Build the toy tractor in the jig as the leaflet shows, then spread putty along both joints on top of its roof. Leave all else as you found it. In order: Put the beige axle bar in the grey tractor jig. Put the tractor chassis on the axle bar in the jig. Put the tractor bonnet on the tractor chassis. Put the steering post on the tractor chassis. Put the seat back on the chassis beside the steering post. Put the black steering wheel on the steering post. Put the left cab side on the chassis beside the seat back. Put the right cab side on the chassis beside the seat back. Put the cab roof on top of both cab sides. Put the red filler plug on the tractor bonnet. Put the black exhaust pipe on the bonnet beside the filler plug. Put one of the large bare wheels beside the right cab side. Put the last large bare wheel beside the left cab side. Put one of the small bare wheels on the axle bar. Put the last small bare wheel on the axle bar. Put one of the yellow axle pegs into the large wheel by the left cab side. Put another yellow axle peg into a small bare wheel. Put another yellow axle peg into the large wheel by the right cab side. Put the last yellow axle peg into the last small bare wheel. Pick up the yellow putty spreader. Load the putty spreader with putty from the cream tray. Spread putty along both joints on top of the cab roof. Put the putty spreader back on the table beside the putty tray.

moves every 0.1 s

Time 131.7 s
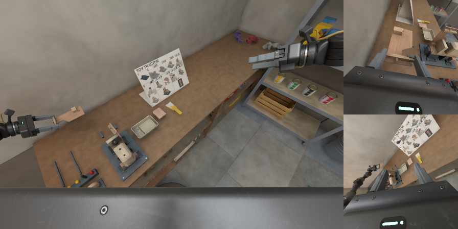C554 R573574364425550544566561543070e650540273 L339649347567547557564500424072e345582268 E500555

R500478500e500477500 L500477500e501478501
R501476501e500475500 L500475500e500475500
R500476500e500475500 L501476500e500477500
R500480499e500478500 L500479500e501481501
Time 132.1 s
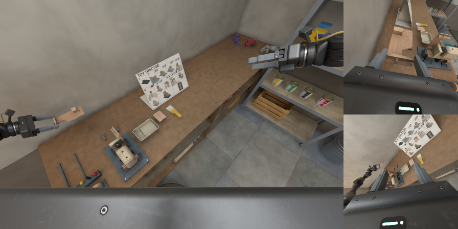C554 R573574364425550544566561543070e650539273 L339649347567547557564501424072e345582268 E500555

R500485499e500482500 L500485500e503487502
R500492500e500488500 L500491500e503492501
hold
hold
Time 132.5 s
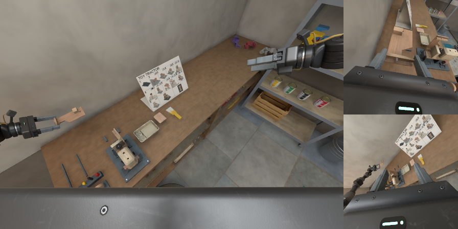C554 R573576364425550544566561543070e650539273 L339650347567547557565500424072e346583269 E500555

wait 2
L500499499
hold
L506503498498497500500
L513507496496494501500
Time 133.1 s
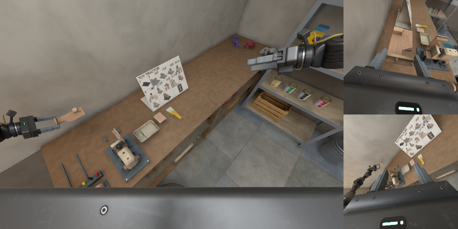C554 R573576364425550544566561543070e650539273 L339650347567547557565500424072e345582268 E500555

L518509494492493503500
R501499499 L521510491489494505500
L523511489487495507500e490463490
L526512488484497510500e492470489
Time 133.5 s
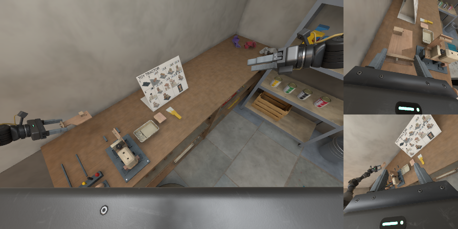C554 R573576364425550544566561543070e650539273 L348655344558559556572494431072e341568265 E500555

L529511488480500514500e495476496
L532508488477502518500
L532504488476504519500
L532501487476504520500
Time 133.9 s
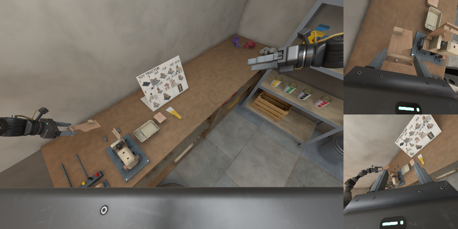C554 R573576364425550544566561543070e650539274 L360659339542584535573491433072e340559265 E500555

L533499487476504521500
L535497486477504522500
L537496485478504522500
L540496484479503523500
